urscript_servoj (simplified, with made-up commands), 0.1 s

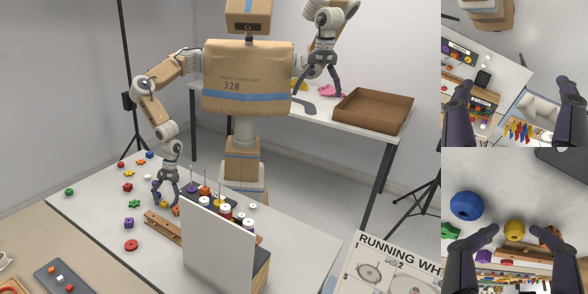R joints 80 32 -123 87 -39 -30 61, 480 -297 818, 43 -8 -90, 18 98 0, 47, tips 0 -32 146, 0 31 147. L joints 157 15 -136 87 -78 62 53, 376 250 1284, 3 0 -100, -1 100 0, 126, tips 0 75 146, 0 -74 147. Torso joints 576. Base. Camera 1410 29 1630, -87 -9 -49, -11 99 1
right: servoj([1.3974, 0.5543, -2.1498, 1.5143, -0.6773, -0.5299, 1.0706])
right: rq_move(161)
right: set_thumb([0.000, -0.032, 0.146])
right: set_index([0.000, 0.031, 0.147])
left: servoj([2.7347, 0.2585, -2.3692, 1.5173, -1.3555, 1.0745, 0.9212])
left: rq_move(0)
left: set_thumb([0.000, 0.075, 0.146])
left: set_index([0.000, -0.074, 0.147])
set_torso([0.576])
set_base([0.000, 0.000, 0.0000])

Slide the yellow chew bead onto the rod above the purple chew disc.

right: servoj([1.4005, 0.5557, -2.1478, 1.5197, -0.6823, -0.5313, 1.0737])
right: rq_move(160)
right: set_thumb([0.000, -0.032, 0.147])
right: set_index([0.000, 0.032, 0.146])
set_base([0.000, 0.000, 0.0004])
